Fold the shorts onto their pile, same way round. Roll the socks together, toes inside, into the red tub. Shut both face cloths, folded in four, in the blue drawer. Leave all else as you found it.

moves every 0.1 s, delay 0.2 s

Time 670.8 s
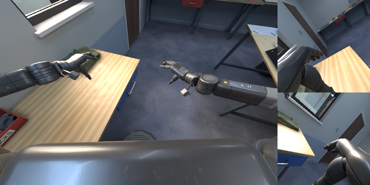C559 R542607347466582547452443566096t515488623i521604625m504606625r487607622l471604602e632559266 L434595348520590539477543413096t515512623i521394624m504394625r487393621l472398604e364547253 E499558

hold
L500500500
hold
hold
L500500500
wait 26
E502500
E517496
E545488
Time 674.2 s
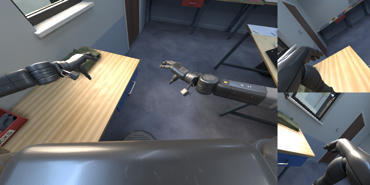C559 R542607347466582546452443566096t515488623i521604625m504606625r487607622l471604602e632559266 L433596348520590538477542413096t515512623i521394624m504394625r487393621l472398604e364547253 E499558

E579478
E610470
E631464
E639462
E632464
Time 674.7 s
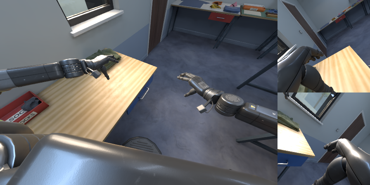C555 R572608330480582554471443577096t515488623i521604625m504606625r487607622l471604602e636561228 L468597361529590532454542422096t515512623i521394624m504394625r487393621l472398604e375549288 E514554

E610470
E577479
hold
hold
hold
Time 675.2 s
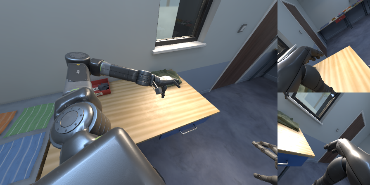C544 R617612264517582555524443578096t515488623i521604625m504606625r487607622l471604602e606564143 L553601351543590507416542467096t515512623i521394624m504394625r487393621l472398604e436552350 E552544

hold
hold
hold
hold
hold
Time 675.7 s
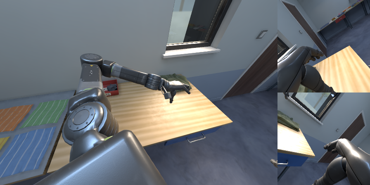C543 R619612256521582553529443577096t515488623i521604625m504606625r487607622l471604602e600565136 L561601347543590504414542472096t515512623i521394624m504394625r487393621l472398604e443553354 E556543

hold
hold
hold
hold
hold
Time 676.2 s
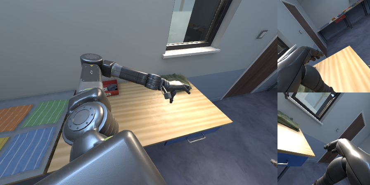C543 R619612256521582553529443577096t515488623i521604625m504606625r487607622l471604602e600565136 L561601347543590504414542472096t515512623i521394624m504394625r487393621l472398604e443553354 E556543

done
